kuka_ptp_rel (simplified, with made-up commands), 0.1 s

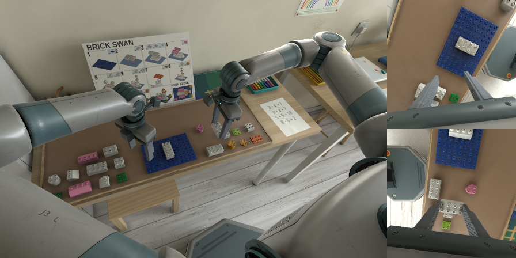R joints 92 31 -96 119 -91 85 6, 513 -109 74, 0 0 -100, 99 -14 0, 62. L joints 108 40 -119 115 96 -68 5, 557 198 71, 0 0 -100, -90 -43 0, 72. Torso joints 578. Camera 167 268 713, 49 -36 -80, -50 -86 8

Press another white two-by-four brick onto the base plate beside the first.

R: PTP_REL {A1 -0.02, A2 0.04, A3 0.00, A4 -0.04, A5 0.00, A6 -0.02, A7 -0.08}
R: GRIP(51.8)
L: PTP_REL {A1 0.56, A2 2.44, A3 -0.99, A4 -1.45, A5 0.35, A6 -0.14, A7 4.69}
L: GRIP(77.5)
